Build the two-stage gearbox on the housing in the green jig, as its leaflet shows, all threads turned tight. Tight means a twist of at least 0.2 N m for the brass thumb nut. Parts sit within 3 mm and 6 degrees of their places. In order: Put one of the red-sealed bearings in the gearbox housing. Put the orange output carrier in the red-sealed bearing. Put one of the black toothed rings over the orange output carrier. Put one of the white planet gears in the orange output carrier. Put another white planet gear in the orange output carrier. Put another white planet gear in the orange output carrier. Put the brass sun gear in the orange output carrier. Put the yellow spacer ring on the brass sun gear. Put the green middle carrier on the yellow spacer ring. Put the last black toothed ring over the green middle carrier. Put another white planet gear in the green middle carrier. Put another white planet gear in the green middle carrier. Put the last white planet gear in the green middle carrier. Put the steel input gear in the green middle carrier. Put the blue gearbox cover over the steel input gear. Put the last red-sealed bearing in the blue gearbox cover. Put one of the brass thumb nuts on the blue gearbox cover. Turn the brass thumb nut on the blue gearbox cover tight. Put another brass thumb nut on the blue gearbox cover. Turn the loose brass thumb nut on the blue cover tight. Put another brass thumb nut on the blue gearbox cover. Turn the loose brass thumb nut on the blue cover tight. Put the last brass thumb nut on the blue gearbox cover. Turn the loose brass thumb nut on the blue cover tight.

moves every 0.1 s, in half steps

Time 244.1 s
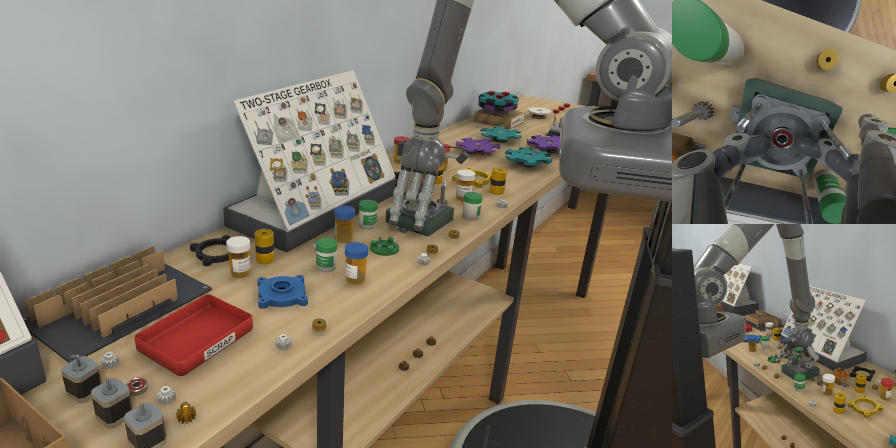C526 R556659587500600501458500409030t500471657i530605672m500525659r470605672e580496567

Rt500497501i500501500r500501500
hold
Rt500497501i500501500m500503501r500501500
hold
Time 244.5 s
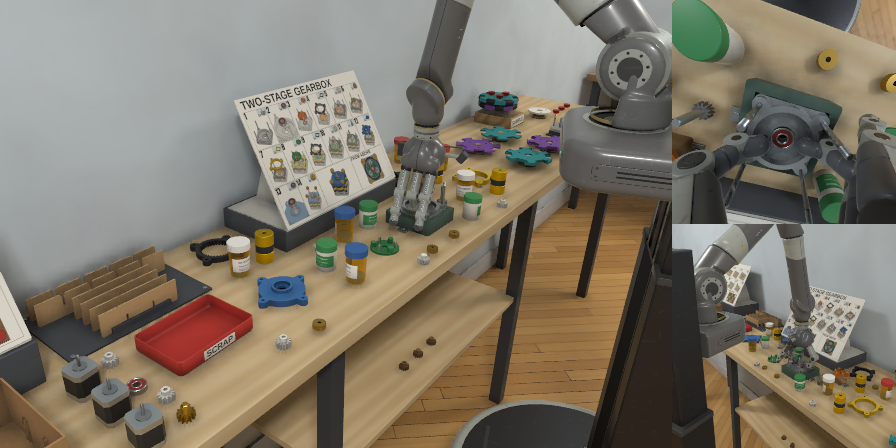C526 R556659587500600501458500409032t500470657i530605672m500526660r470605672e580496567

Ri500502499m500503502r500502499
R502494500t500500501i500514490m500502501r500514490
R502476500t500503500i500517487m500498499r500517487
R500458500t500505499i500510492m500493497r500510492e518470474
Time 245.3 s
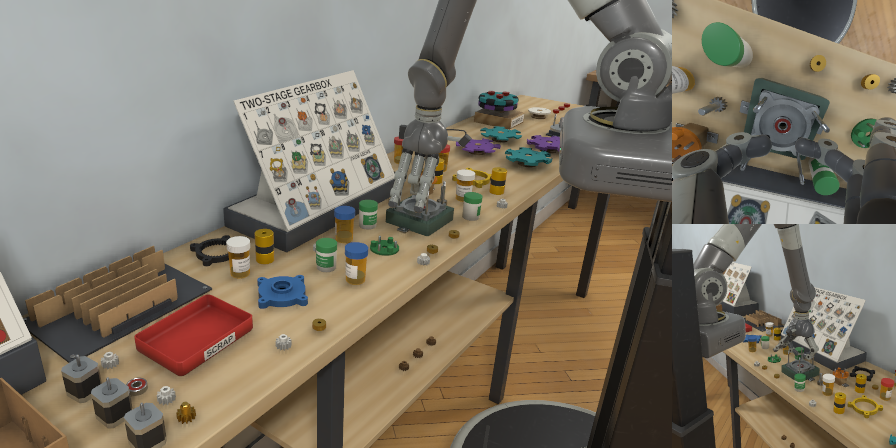C526 R556648587500600501458500409028t500473658i530620661m500524660r470620661e585488561

Ri500505496r500505496
Ri500505496r500505496
Rt500497503m500503503
Rt500484514m500517513
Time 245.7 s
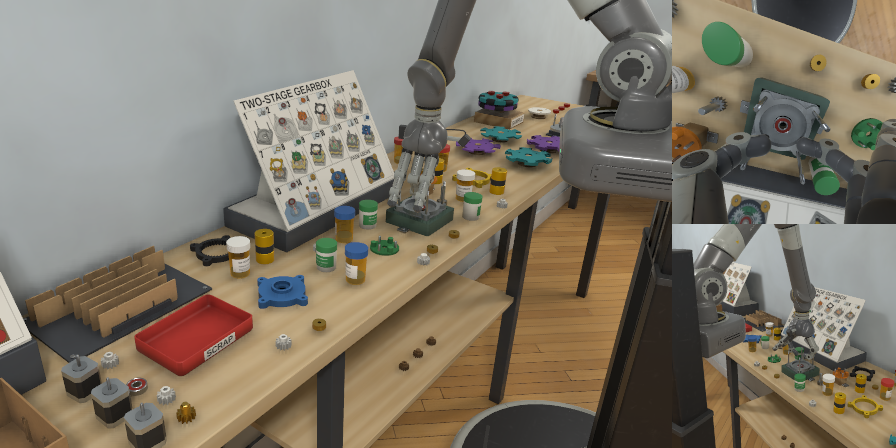C526 R556649587500600500458500409033t500471660i530623658m500527662r470623658e585488561

Rt500460521m500540519
Rt500446516m500549515
Rt500454505m500541505
Rt500472497
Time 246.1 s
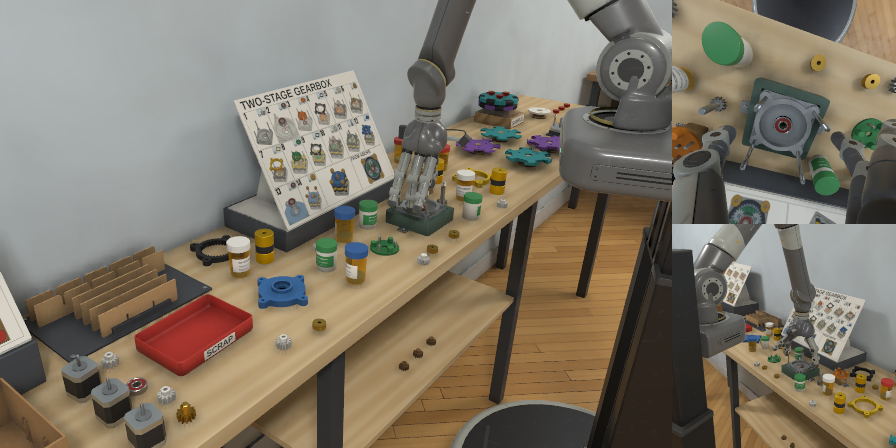C526 R556649587500600500458500409140t500417679i530623658m500580680r470623658e585488561

Rt500488497m500511498
Rt500494498m500508498
Rm500506499
R502488500t500506499m500492499
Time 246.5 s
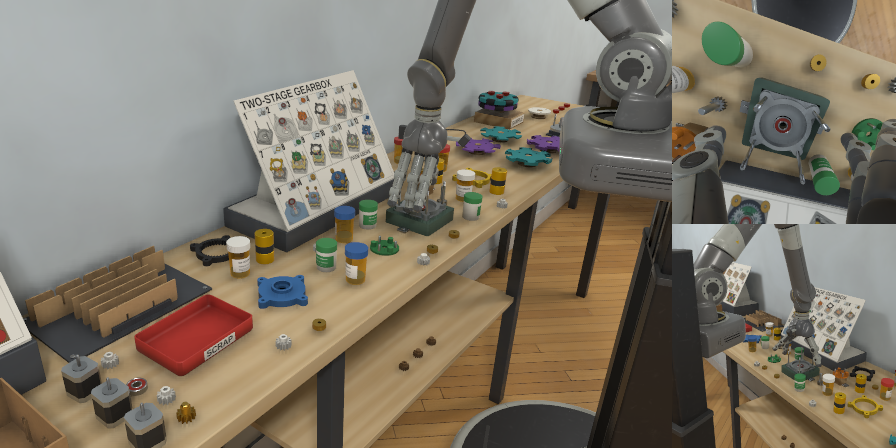C526 R556648587500600500458500409152t500409676i530623658m500590678r470623658e585488561

R504466501500502500500t500511500m500488500
R514442510500508500500t500511499m500489499
R532426520500516500500t500510499m500489499
R558434538500528500500t500508500m500488500
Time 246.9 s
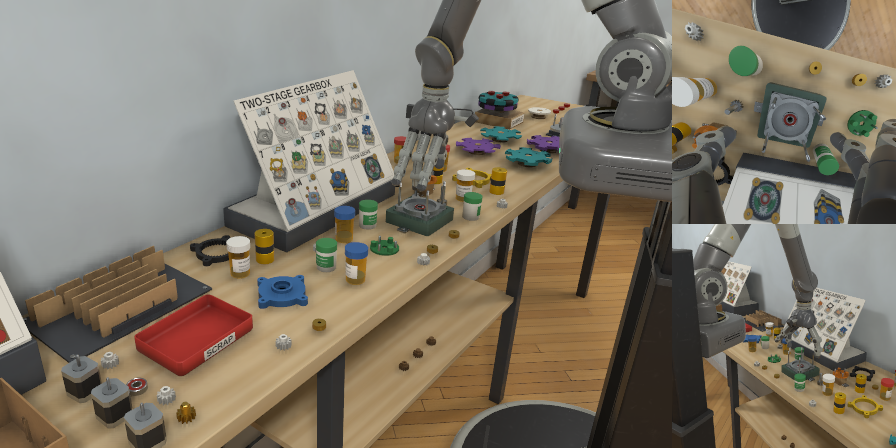C526 R560637590500600501452501412130t500422676i530623658m500574678r470623658e593480556

R583458554498542500500t500506500m500487500
R594480566498554498500t500506500m500487500
R593494572500560498500t500507499m500488500
R581500573500566500500t500508499m500487500
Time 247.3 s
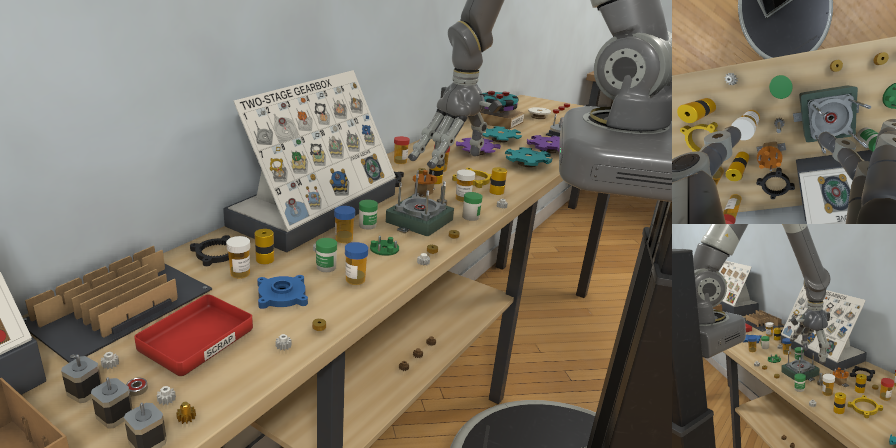C526 R581631605500600500418500442103t500431676i530623658m500557678r470623658e604477559

R562500570500570500500t500509499m500487500
R539500568500570498500t500509500m500495500e484516521
R518500562500570498500t500510500m500495500e471520518
R494500556500570498500t500510500m500496500e464522513
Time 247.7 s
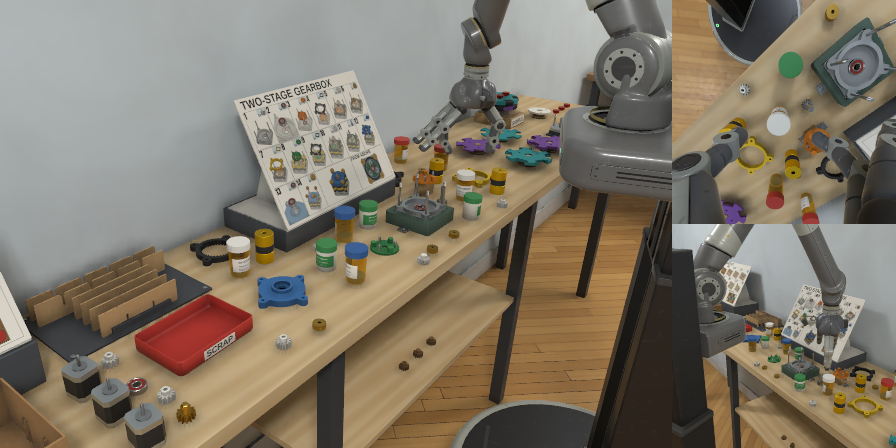C526 R588631620500600499400500494083t500441676i530623658m500547678r470623658e602480565

R475500553502570500500t500510500e455528508
R448502548502570500500t500510500
R420504539500568500500t500501500i500501499m500497500r500501499
R412520531500560500500t500503500i500499501m500492499r500499501
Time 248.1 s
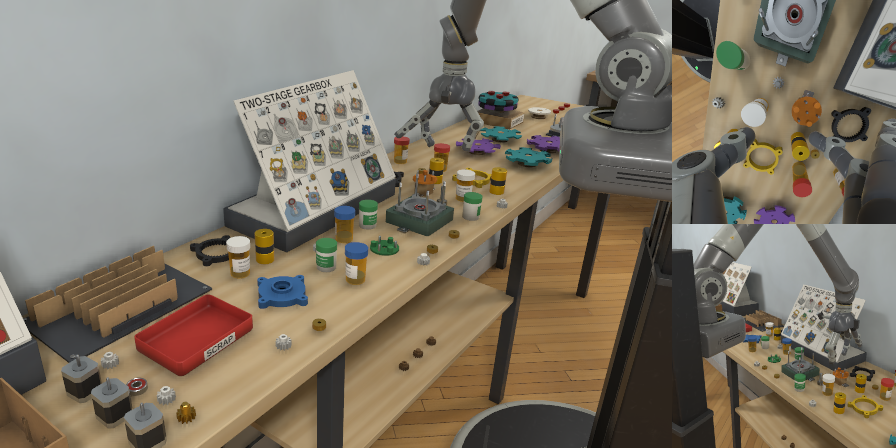C526 R575632630500600499411500546072t500448676i530623659m500543678r470623659e590487566

R423546522502548500500t500501500i500501498m500499500r500501498
R450558513502532500500t500505500i500501499m500497500r500501499
R477554506500514502500i500503497m500504500r500503497
R494538501i500503497m500504500r500503497
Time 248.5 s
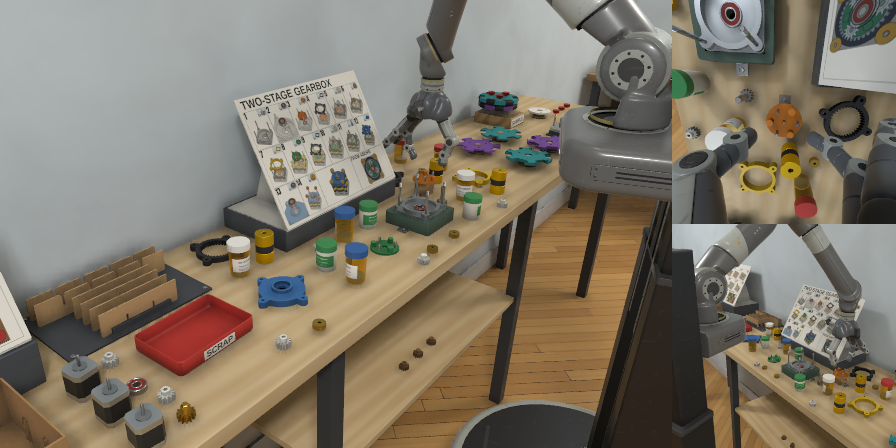C526 R565643632500600499422501563066t500452676i530621660m500542678r470621660e578499569

R502516500i500505496r500505496
hold
R500498498502500500500i500503497r500503497
hold
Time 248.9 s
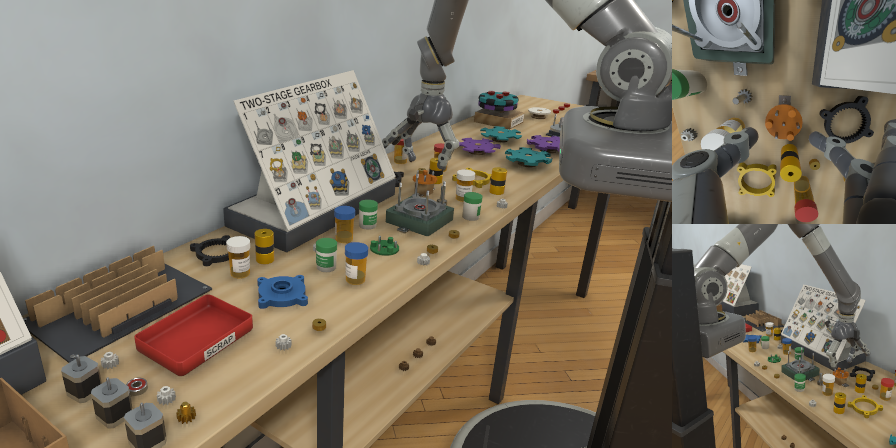C526 R565644632500600500422500563068t500453676i530625657m500545678r470625657e578499570

hold
R502500502
hold
hold
hold
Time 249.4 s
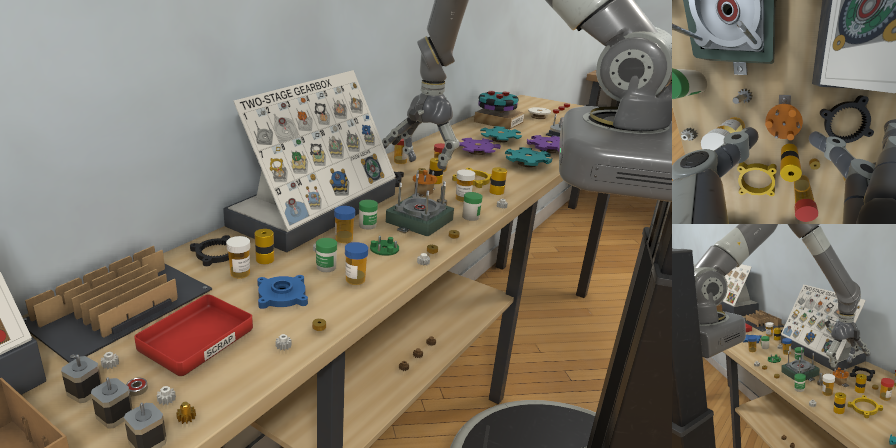C526 R566644632500600500422500563068t500453676i530625657m500545678r470625657e578499570

R500514498
R502526498
R500532500
R500530500
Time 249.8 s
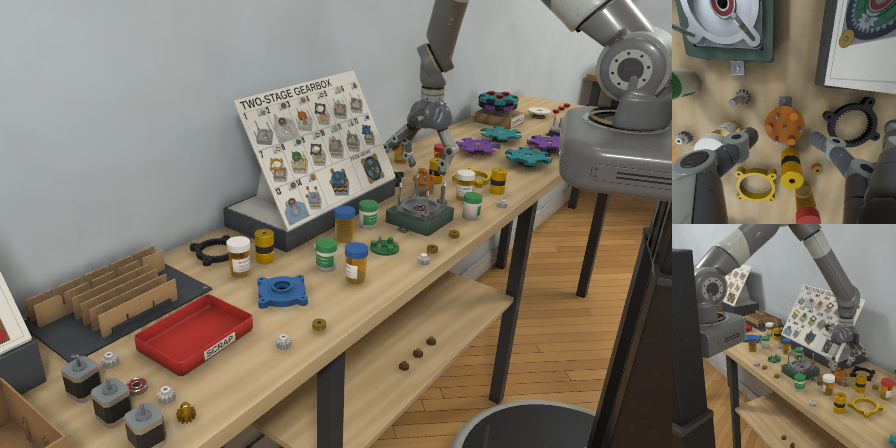C526 R566649632500600500422500563068t500453676i530625657m500545678r470625657e577502572

R500524498
R500516500
hold
hold
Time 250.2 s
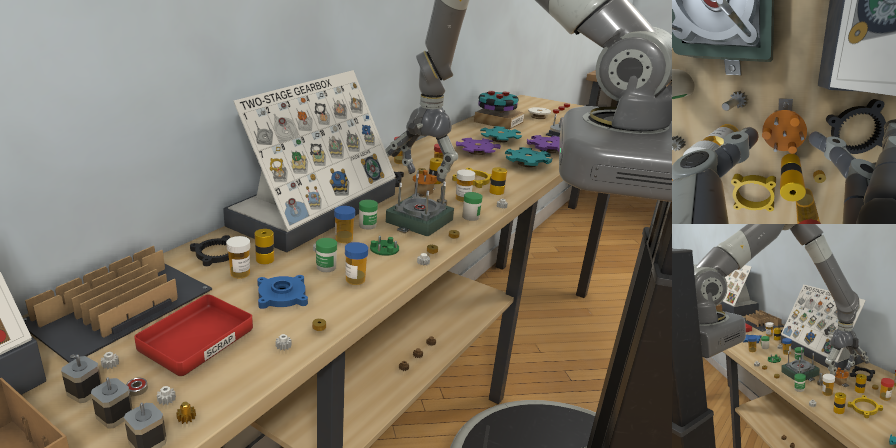C526 R566653632500600500422500563068t500453676i530625657m500545678r470625657e576505574

R500500498
hold
R500500500
hold
Rt500504500m500496500
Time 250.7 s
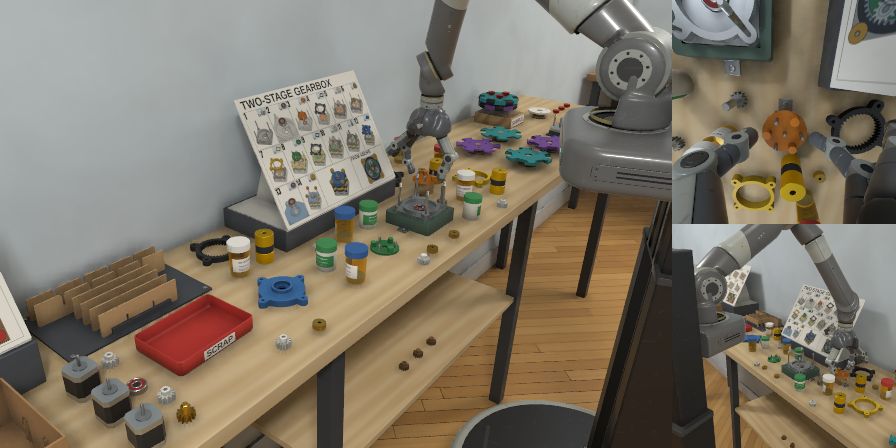C526 R566653632500600500422500563068t500453676i530625657m500545678r470625657e576504574

Rt500505500m500495500
Rt500505500
Rt500505500m500496500
Rt500505500m500496500
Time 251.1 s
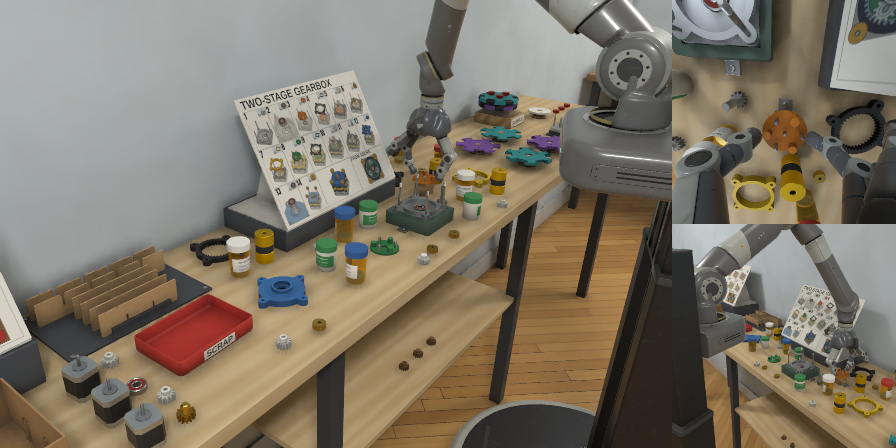C526 R566653632500600500422500563057t500458676i530625657m500539678r470625657e576504574

Rt500505500m500496500
Rt500501500m500500501
Rt500504499i500498502m500494499r500498502
Rt500508498i500493506m500487497r500493506
Rt500512497i500493506m500481495r500493506
Ri500492506m500483496r500492506
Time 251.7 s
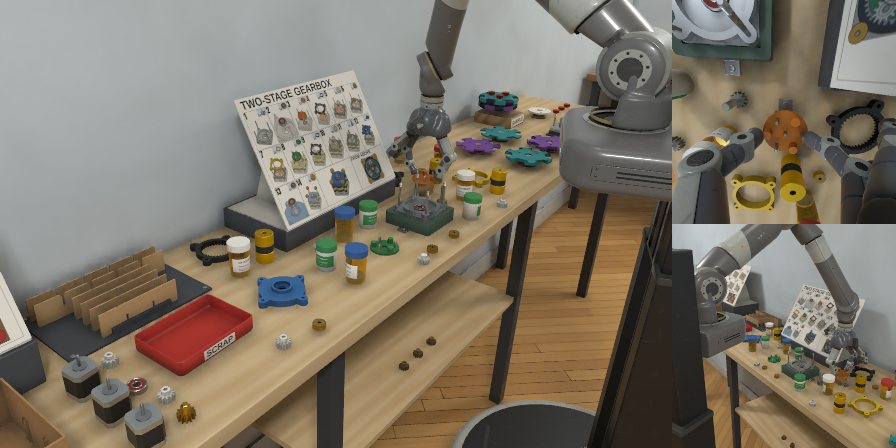C526 R566653632500600500422500563052t500461675i530619661m500537677r470619661e576504574

Rt500512498i500492506m500482496r500492506
Ri500492506r500492506
Ri500492505r500492505
Ri500492505r500492505
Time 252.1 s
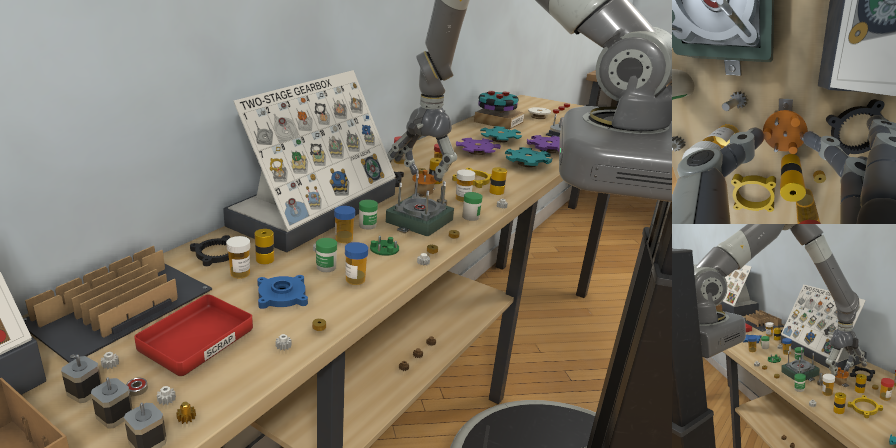C526 R566653632500600500422500563052t500461676i530610668m500536677r470610668e576504574

R500498500i500492505r500492505
R500484500i500492505r500492505
R500464500
R502444500
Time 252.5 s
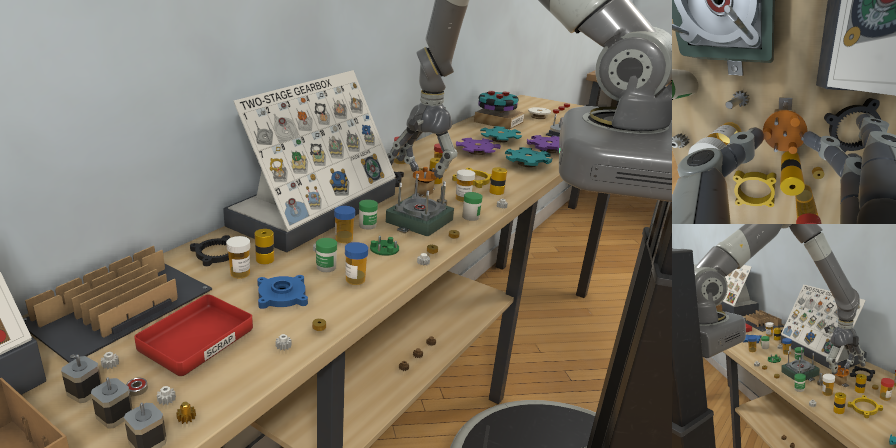C526 R566649632500600500422500563052t500461676i530601674m500536677r470601674e577502572

R506430499
R513422495e522454463
R522424488e525452461
R521452459e523458459
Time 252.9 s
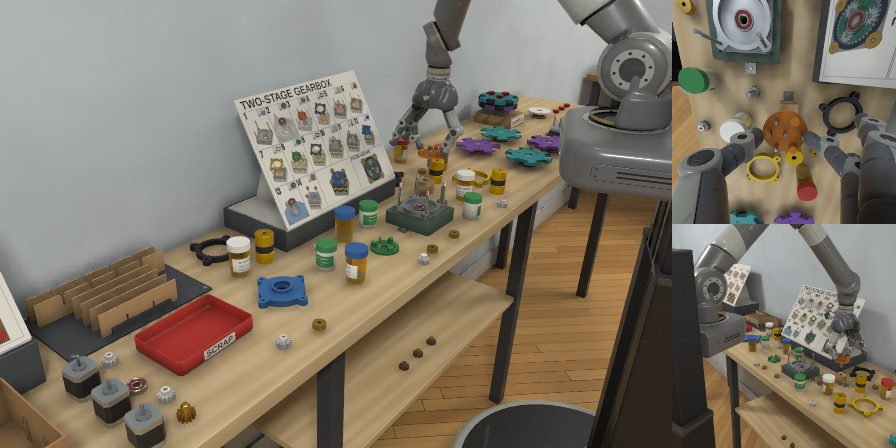C526 R568633631500600501422499563052t500461676i530600675m500536677r470599675e583491564

R515484430498500498500e515466459
R498500415e504474455
R480500412
R469500410
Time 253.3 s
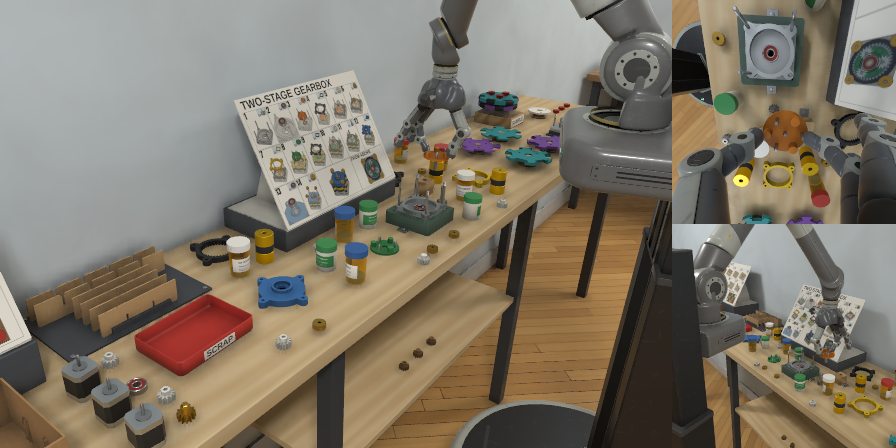C526 R568631614500600500422500563052t500461676i530600675m500536677r470599675e585484554

R464502413
R462506416
R461512420
R469528432
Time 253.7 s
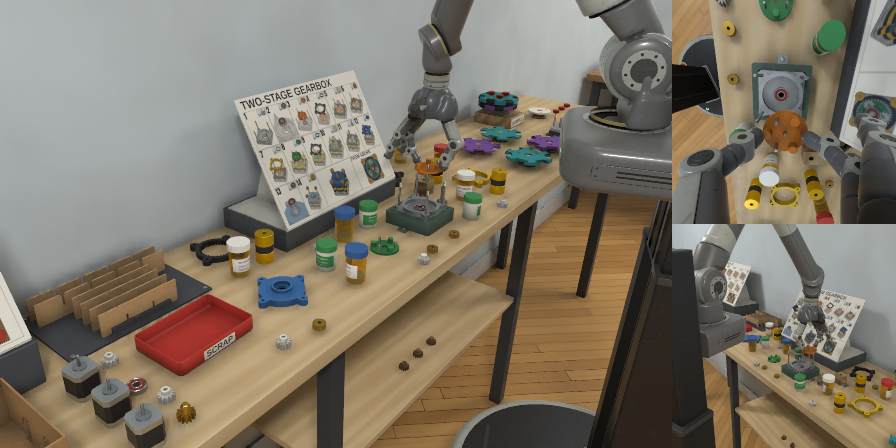C526 R560632595500600500422500563052t500461676i530600675m500536677r470599675e583482543

R477544451498500500500
R487546474
R494538491498500500500
R500520498
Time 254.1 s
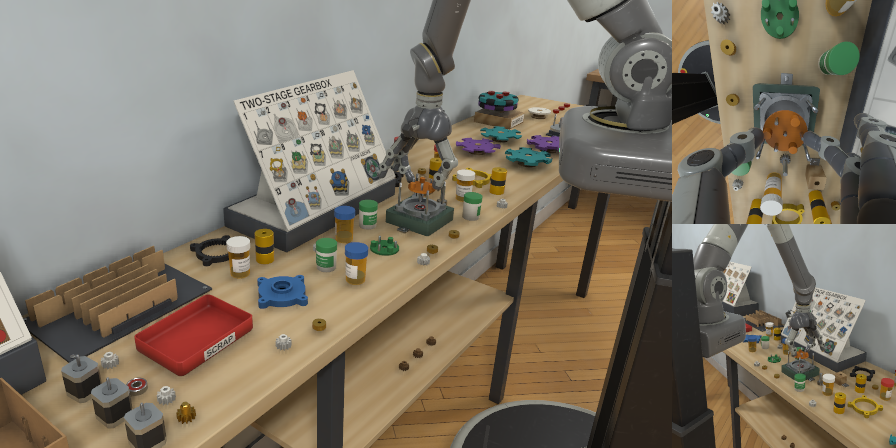C526 R557642588501600499422501563052t500461676i530599675m500536677r470599675e578486544

hold
hold
hold
hold
hold
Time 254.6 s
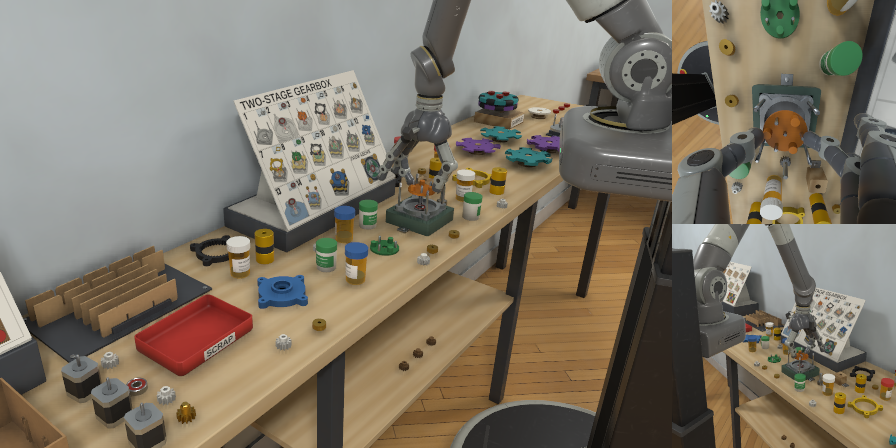C526 R557642588500600499422501563052t500461676i530599675m500536677r470599675e578487545

R500500500
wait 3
R500504500
R500510500500500498500
R500512500
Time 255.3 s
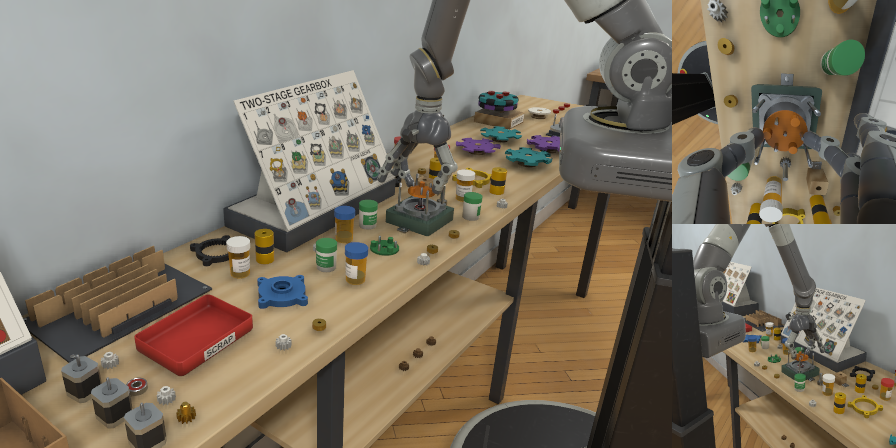C526 R557644588501600499422502563052t500461676i530599675m500536677r470599675e577488545

R500510500
R502510500
R502510500
R500510500
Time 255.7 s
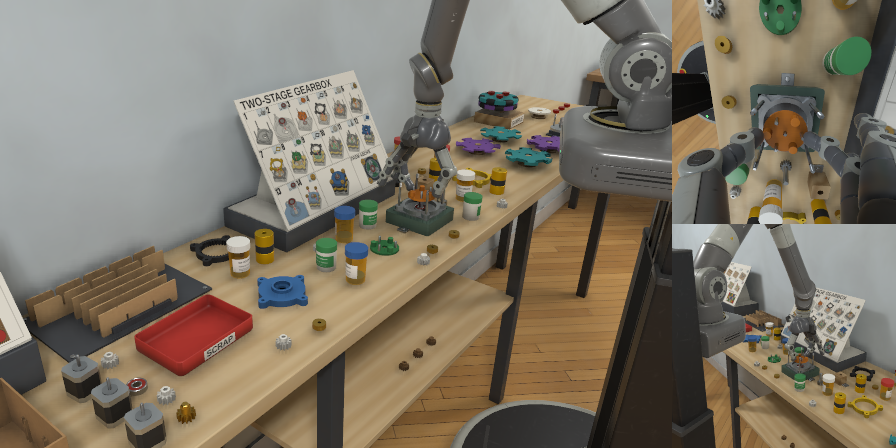C526 R557646588501600499422502563052t500461676i530599675m500536677r470599675e575489547

R498510500
R500512500
R500512500
R500510500
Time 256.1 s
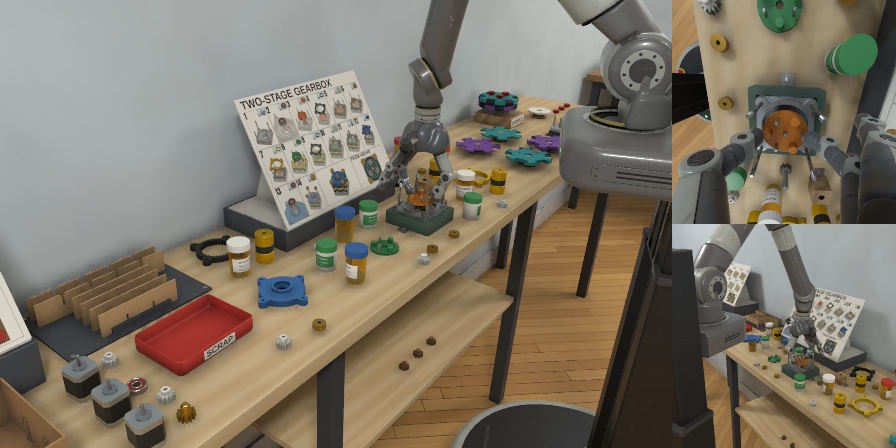C526 R557649588501600499422502563052t500461676i530599675m500536677r470599675e574491548

R500510500
R500510500
R500510500
R500510500
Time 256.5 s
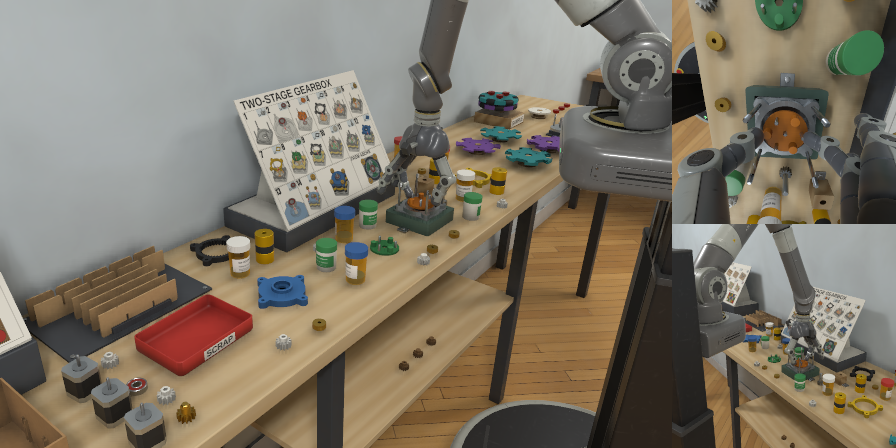C526 R557651588501600499422502563052t500461676i530599675m500536677r470599675e573492550

R500510500
R500510500e489510498
R500506500e491508496
Re498502498
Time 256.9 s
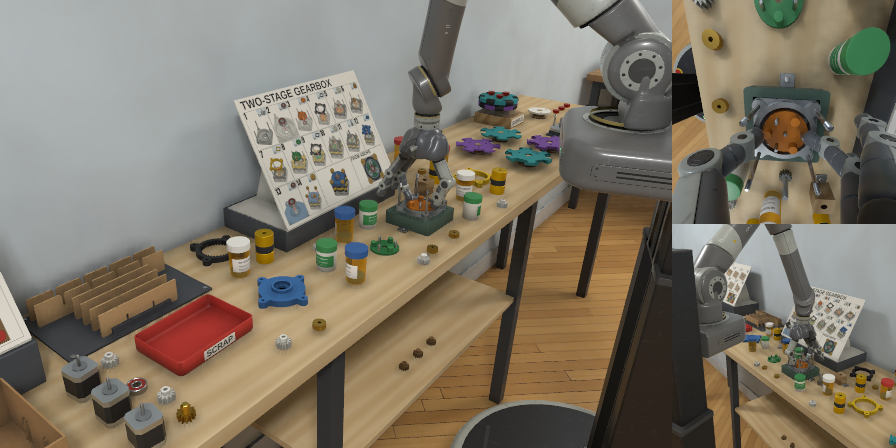C526 R557653588501600499422502563052t500461676i530599675m500536677r470599675e572494550

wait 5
R500502500t500506499m500491499
Rt500501500m500499500
Rt500498500m500501500
Rt500497500m500502500
Rt500496500m500503500
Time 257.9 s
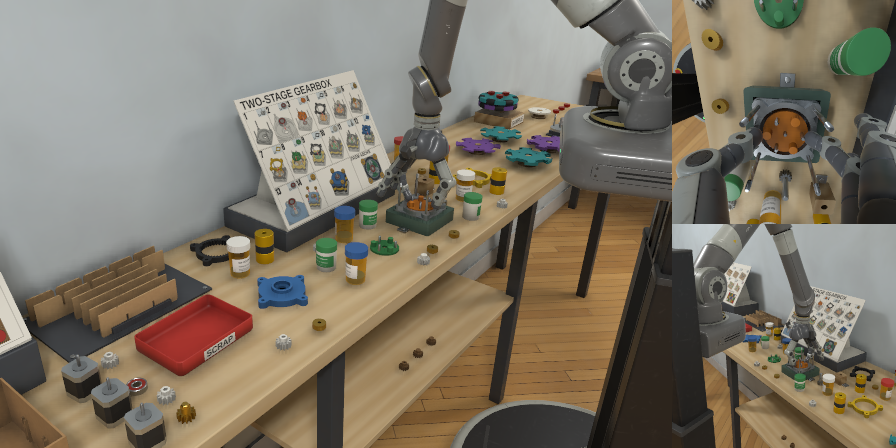C526 R557653588501600499422502563056t500458676i530599675m500538678r470599675e571494550

Rm500503500
Rm500504500
Rm500504500
Rm500505500
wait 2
Rm500505501
hold
Rm500506501
hold
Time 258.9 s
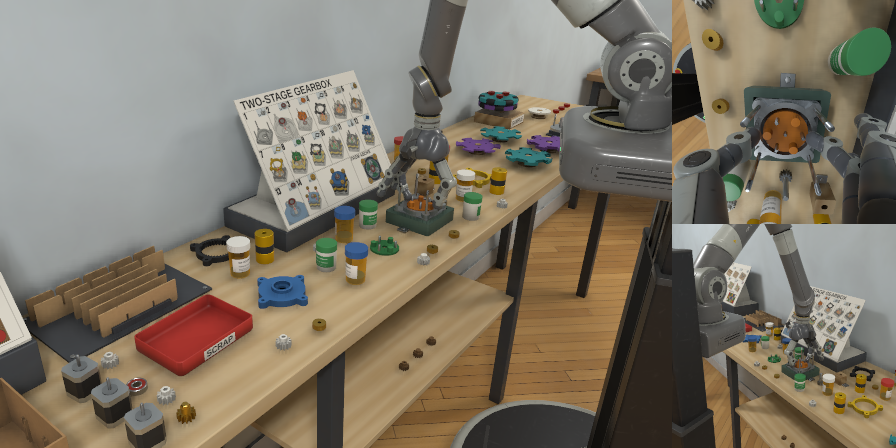C526 R557653587501600499422502563061t500456676i530599675m500540677r470599675e572494550

R500494502
R500480502m500506501
R500466500i500508495m500501500r500508495
R500458498t500499500i500515491m500498500r500515491
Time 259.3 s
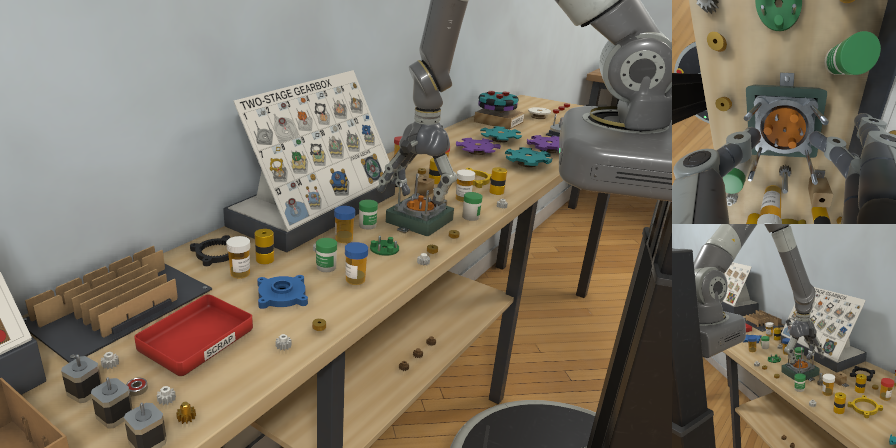C526 R557649588501600499422501563066t500456676i530601674m500545678r470601674e573491547

R502464498i500519487r500519487
Rm500498500
R500498500r500509492
Rr500508493
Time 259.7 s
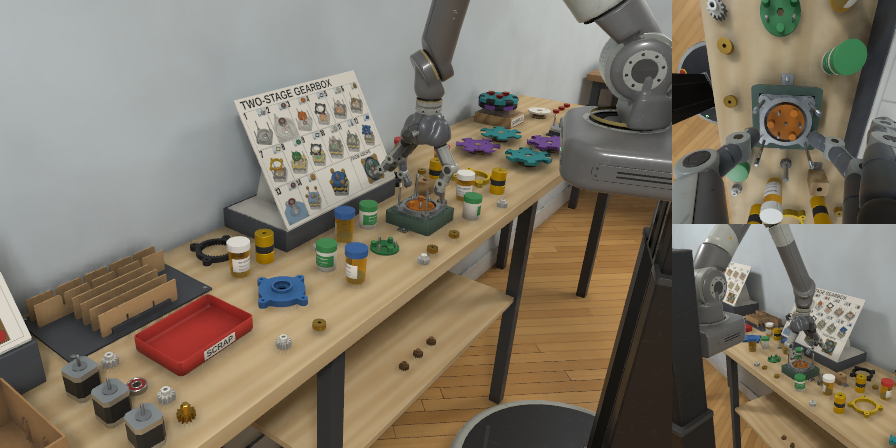C526 R557644588501600499422502563064t500456676i530616665m500543678r470616664e576488545

hold
Rt500498501i500506495m500501501r500504497
Rt500487504m500512503r500503497
Rt500470504m500529503r500503497
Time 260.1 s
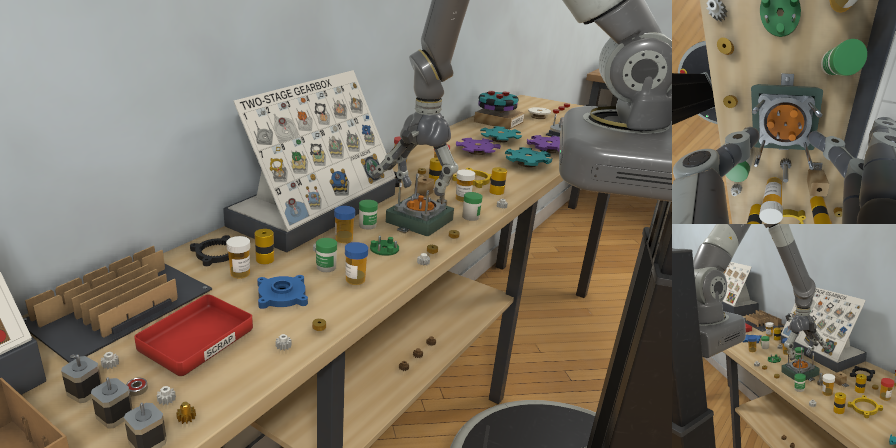C526 R557644588501600499422502563071t500452677i530618663m500546679r470621660e576489545

Rt500461500i500505496m500540500r500503497
Rt500466497i500505496m500534497r500503497
Ri500505496
Rt500489497i500503497
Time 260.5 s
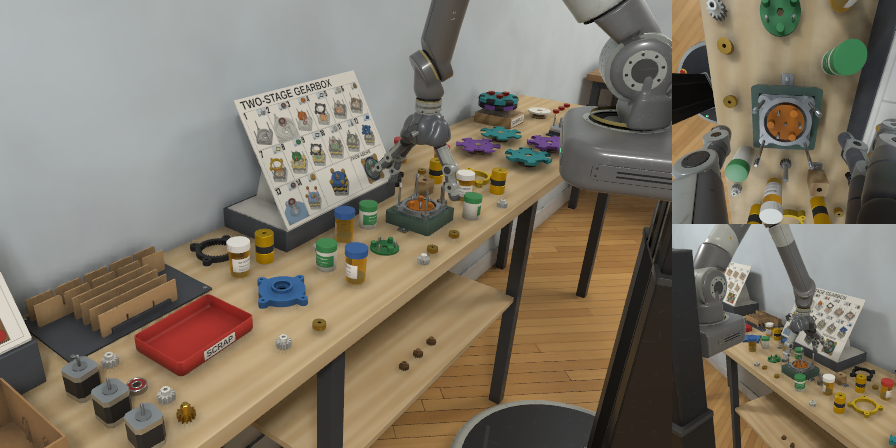C526 R557644588501600499422502563152t500412678i530623659m500588679r470624657e575489545

Rt500495498
hold
R503490506500502500500t500505499m500493499
R510470512500504500500t500511500m500489500
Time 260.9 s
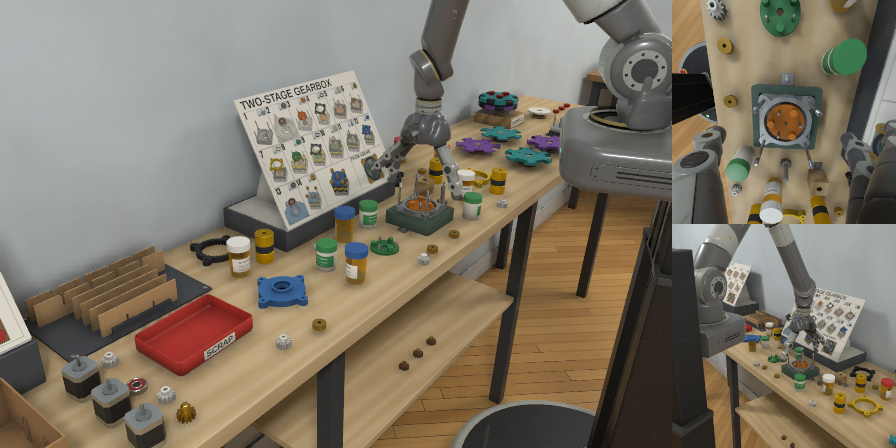C526 R557643588501600499423502564152t500410676i530625657m500588679r470624657e576488544

R528460529500508500500t500511500m500489500
R551464558502516500500t500510500m500489500
R566478581500522500500t500507499m500489499
R573490596500526500500t500506499m500490499
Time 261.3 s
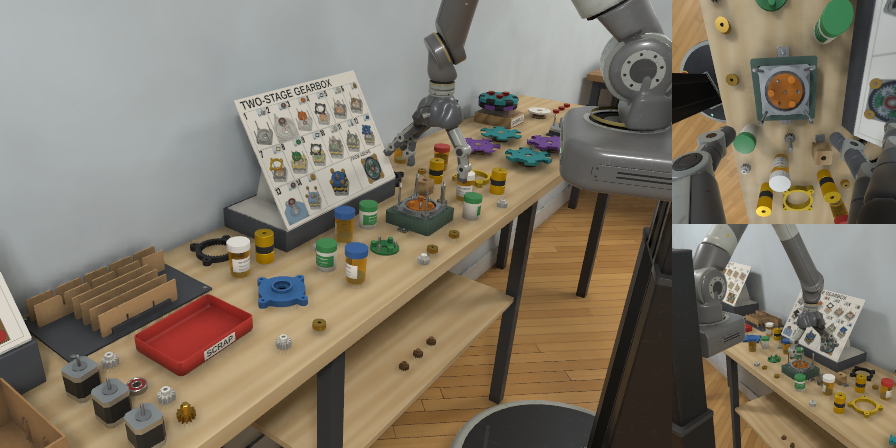C526 R567636600501600499430501572125t500423676i530625657m500572678r470624657e582484548

R567498608500530500500t500506500m500491500
R549500613500534500500t500507500
R526500619502536500500t500508500
R496500623502540500500t500498500m500497500r500500501
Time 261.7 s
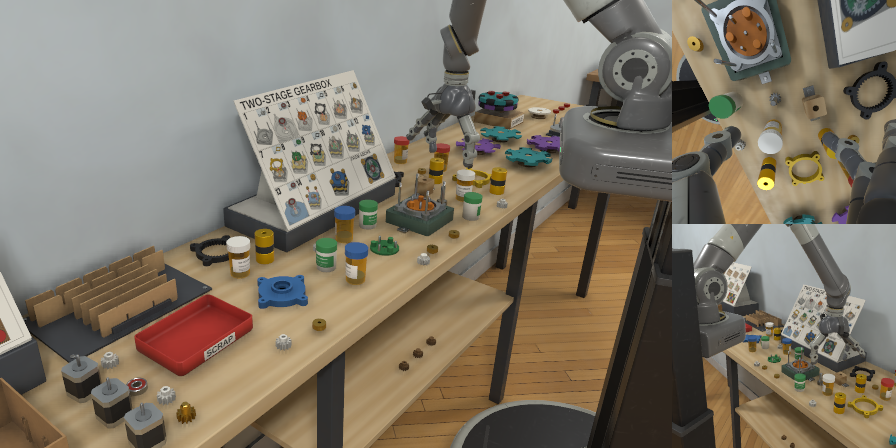C526 R578636625501600499451501587109t500430676i530625657m500563678r470625657e582491562

R465500616502540500500t500501501i500496503m500490500r500497503e457566543
R436500603502538500500t500503500i500501500m500500499r500500501e451572531
R412502587502536502500t500506500i500501499m500503500e452572525
R397504572502532502500t500505499m500505500r500501499
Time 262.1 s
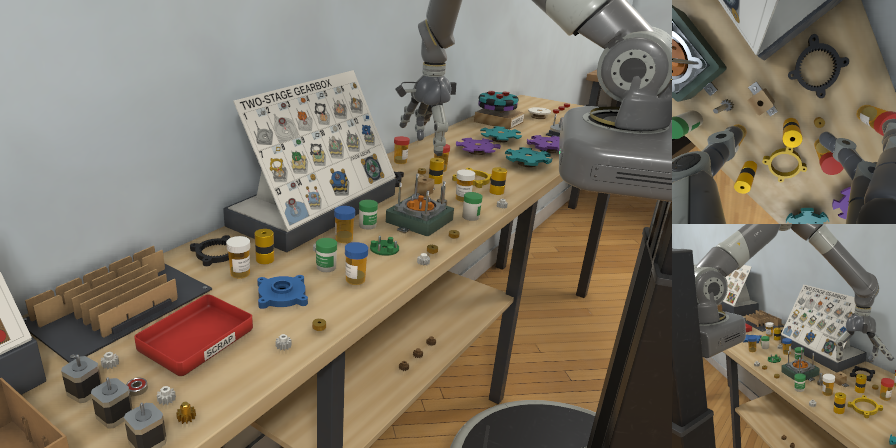C526 R565636648501600499479502598105t500433676i530624657m500561678r470625657e572506571

R395514558502526502500
R407532546504520501500r500502498
R431546531502514502500
R462550515503508504500
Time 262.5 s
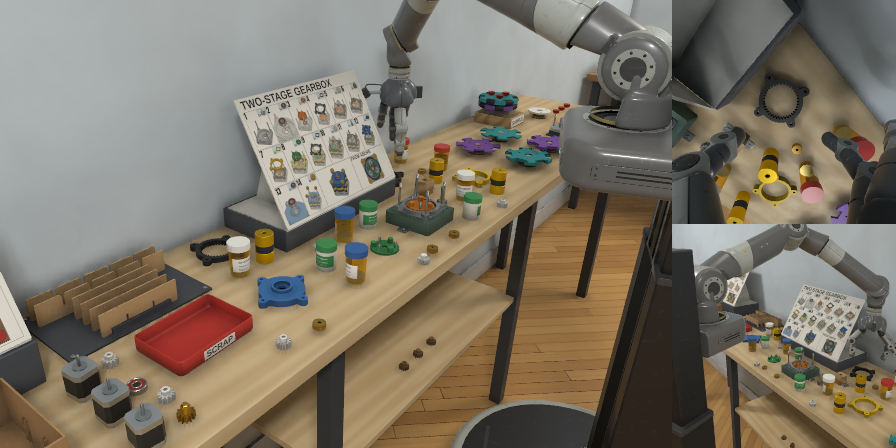C526 R546642659501600499496501600104t500435676i530624657m500562678r470623659e565524576

R485540505
R496518499
R500504498
hold
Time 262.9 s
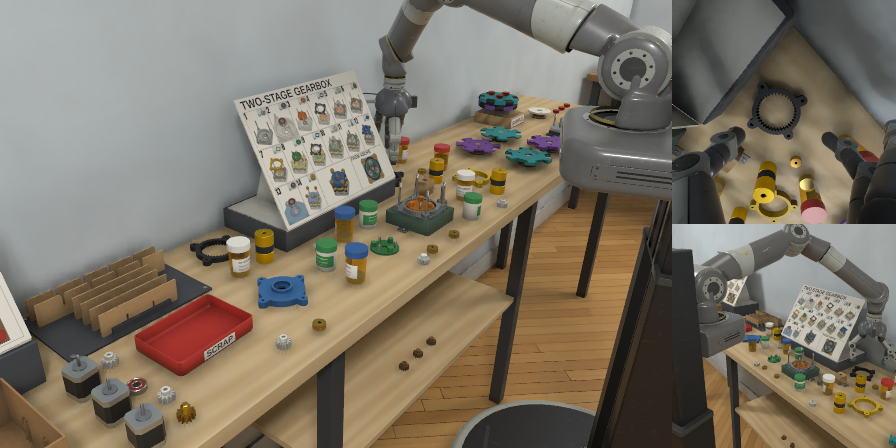C526 R544648659500600500497500600104t500435676i530624657m500562678r470623659e564527577

R500500500500500500500
hold
hold
hold
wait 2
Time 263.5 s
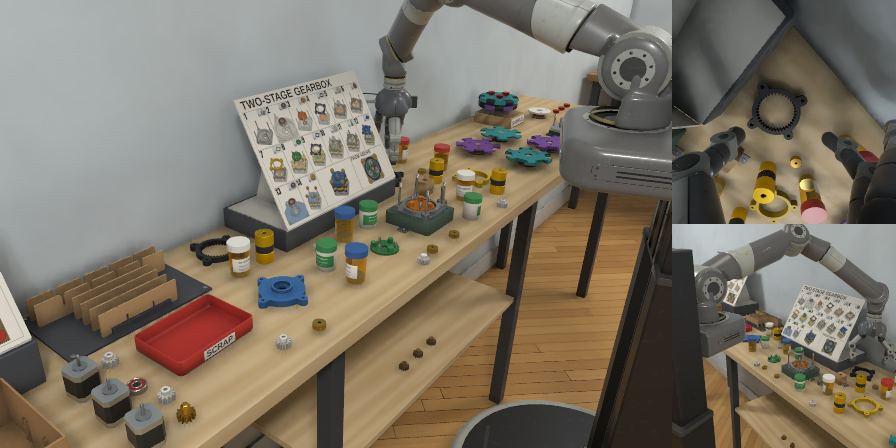C526 R544648659500600500497500600104t500435676i530624657m500562678r470623659e564527577

R490506488
R481514477
R484534481
R492552491
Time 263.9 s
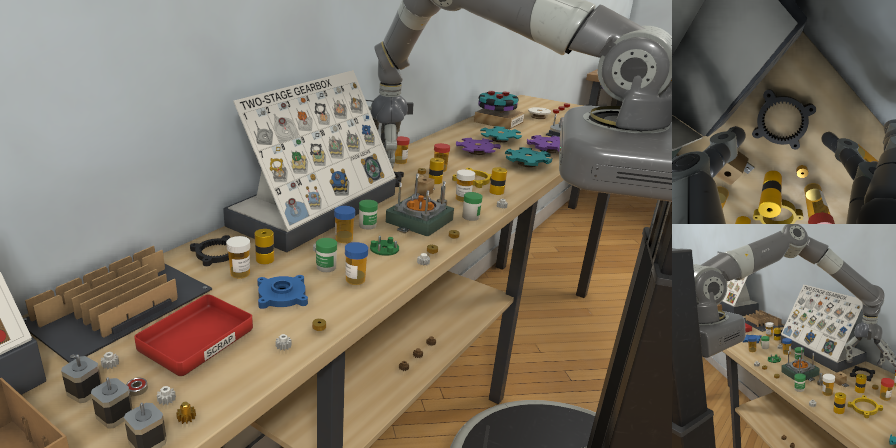C526 R541653656500600500497500600104t500435676i530624657m500562678r470623659e562529576

R500556498
R502548500
R500534500
R500524500
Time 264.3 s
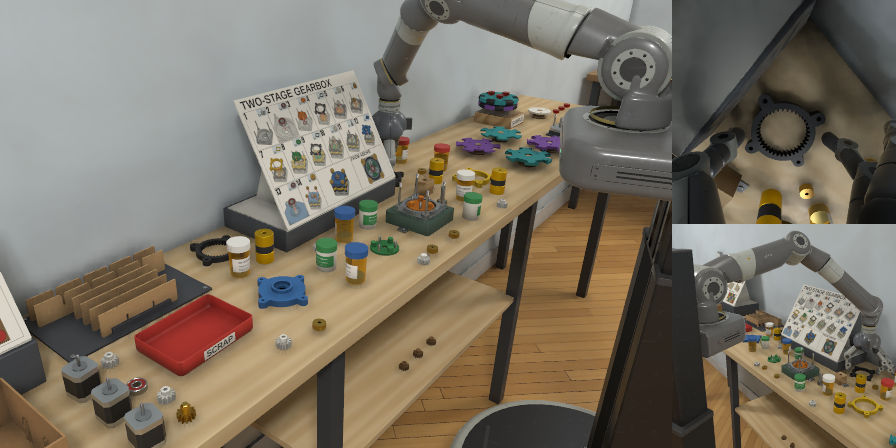C526 R541663656500600500497500600104t500435676i530624657m500562678r470623659e561536578

R500514500
hold
hold
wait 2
Rt500505500m500495500r500502498
